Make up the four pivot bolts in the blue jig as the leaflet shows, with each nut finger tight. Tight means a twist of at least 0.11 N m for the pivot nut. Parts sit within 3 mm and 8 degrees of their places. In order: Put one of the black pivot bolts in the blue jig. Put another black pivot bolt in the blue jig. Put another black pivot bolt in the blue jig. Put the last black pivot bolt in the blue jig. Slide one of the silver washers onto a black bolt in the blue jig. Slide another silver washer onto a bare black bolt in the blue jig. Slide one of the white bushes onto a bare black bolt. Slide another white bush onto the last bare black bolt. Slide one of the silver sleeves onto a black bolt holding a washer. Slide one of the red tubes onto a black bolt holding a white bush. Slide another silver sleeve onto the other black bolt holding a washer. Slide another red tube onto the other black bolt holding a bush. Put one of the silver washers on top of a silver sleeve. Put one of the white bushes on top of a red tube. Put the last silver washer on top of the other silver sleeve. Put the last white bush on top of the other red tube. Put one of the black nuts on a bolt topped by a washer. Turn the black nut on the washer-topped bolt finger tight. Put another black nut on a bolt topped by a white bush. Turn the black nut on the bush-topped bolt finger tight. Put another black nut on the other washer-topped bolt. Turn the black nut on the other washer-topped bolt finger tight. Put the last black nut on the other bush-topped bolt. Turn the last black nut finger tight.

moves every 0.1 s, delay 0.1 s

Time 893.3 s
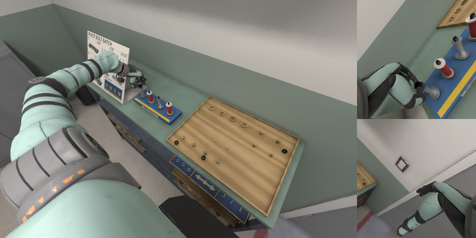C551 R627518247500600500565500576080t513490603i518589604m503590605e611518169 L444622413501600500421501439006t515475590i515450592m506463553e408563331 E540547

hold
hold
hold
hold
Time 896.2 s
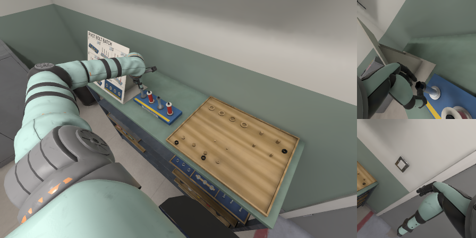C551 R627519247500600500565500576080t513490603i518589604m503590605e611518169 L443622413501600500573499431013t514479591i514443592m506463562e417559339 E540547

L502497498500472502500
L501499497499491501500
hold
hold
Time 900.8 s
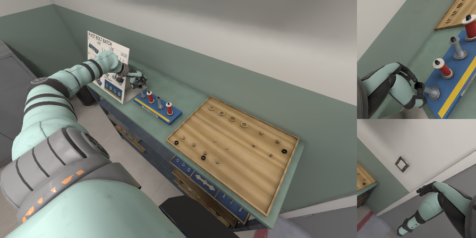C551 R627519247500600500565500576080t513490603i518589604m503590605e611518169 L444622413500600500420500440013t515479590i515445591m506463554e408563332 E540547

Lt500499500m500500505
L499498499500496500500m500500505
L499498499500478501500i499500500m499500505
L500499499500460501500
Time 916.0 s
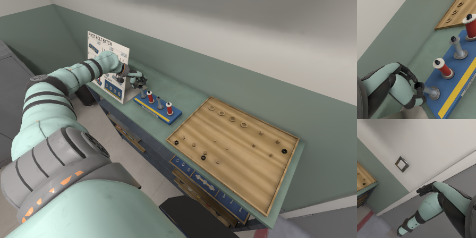C551 R627519247500600500565500576080t513490603i518589604m503590605e611518169 L444622413500600500421500439010t515477591i515447591m505462553e408561332 E540547

Lt499501500i499496500m500501503
L499498499500492500500m500501506
L499498499500472501500m500501506
L500499498500458501500t500499500m500500505
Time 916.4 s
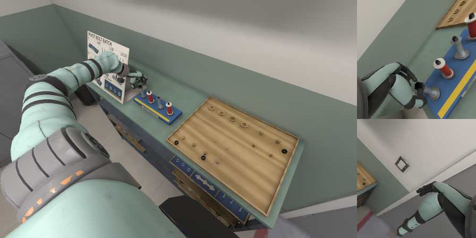C551 R627519247500600500565500576080t513490603i518589604m503590605e611518169 L444622413500600500428500430013t514479591i514443591m505463557e406556331 E540547

L500498497500458500500m500500504
L500497497500462499500
L500498498500461499500
L499498499501453500500
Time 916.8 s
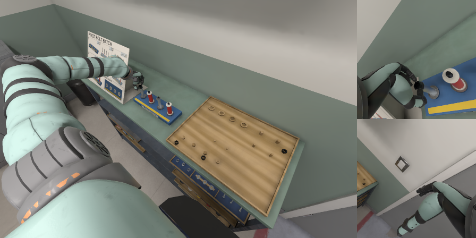C551 R627519247500600500565500576080t513490603i518589604m503590605e611518170 L443623413500600499483499402012t514478591i514443591m505464562e407546332 E540547

L498498500501447501500
L499498500501446501500
L500498499500445501500
L500498498500445501500
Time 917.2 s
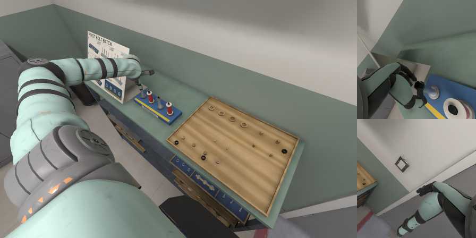C551 R627519247500600500565500576080t513490603i518589604m503590605e611518169 L443622413501600500558499419012t514478591i514443591m505464562e415556338 E540547

L501498498500453501500
L501498498499474501500
L501499497499492501500
L500499497
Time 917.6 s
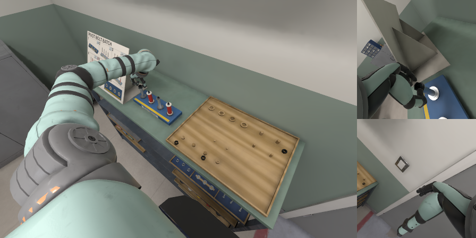C551 R627519247500600500565500576080t513490603i518589604m503590605e611518169 L443622412500600500592500461012t514478591i514443591m505464562e423561342 E540547

hold
hold
Lt500499500i500501500
Lt500495500i500505500
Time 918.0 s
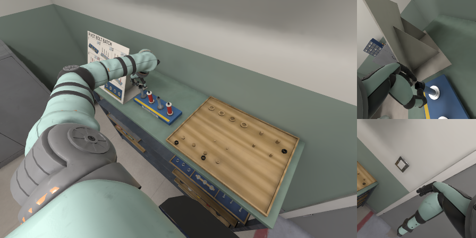C551 R627519247500600500565500576080t513490603i518589604m503590605e611518169 L443622412500600500592500461012t514478591i514443591m505464562e424561343 E540547

hold
Li500505500
Li500505500
Lt500502499i500501499
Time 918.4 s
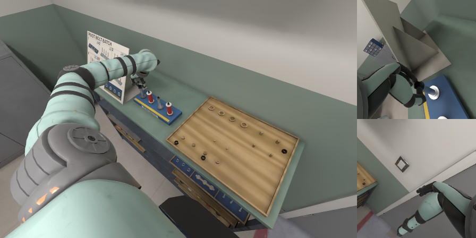C551 R627519247500600500565500576080t513490603i518589604m503590605e611518169 L443622412500600500592500461006t514474591i515447592m505464562e424561343 E540547

Lt501499498i501503498m500500499
Lt501495497i501505497m500500497
hold
L499498499500516500500t500493498i501506498m500500497
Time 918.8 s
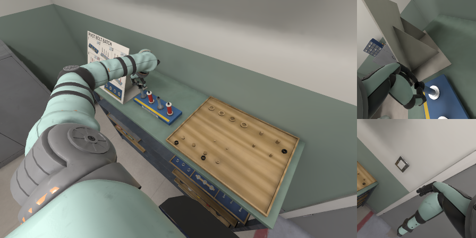C551 R627519247500600500565500576080t513490603i518589604m503590605e611518169 L443622412500600500592500461006t515475590i515449591m505463560e424561342 E540547

L499498500500539500500m500500497
L499498499500551500500
L499499499500555499500i501506497m500500497
L500499500500555499500
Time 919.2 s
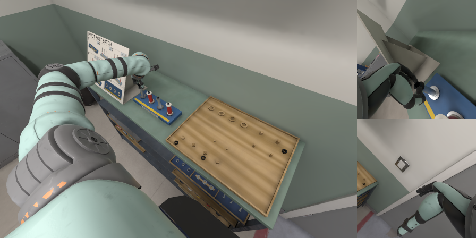C551 R627519247500600500565500576080t513490603i518589604m503590605e611518169 L443622413499600499555500416005t515474590i515449591m505463557e411553336 E540547

L501499499500555499500
L501499499500550499500m500500498
L500499500500542499500
L499498501500537499500
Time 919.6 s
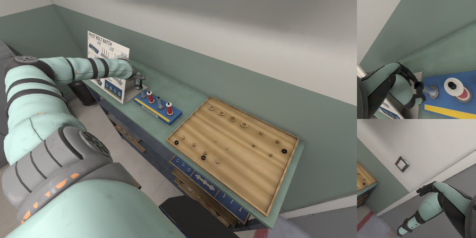C551 R627519247500600500565500576080t513490603i518589604m503590605e611518170 L444623413499600499480499402005t515474590i515449591m505463554e407547332 E540547

L500498501501539499500m500499499
L500498500501544499500
L500498498501538499500
L500499498501520499500
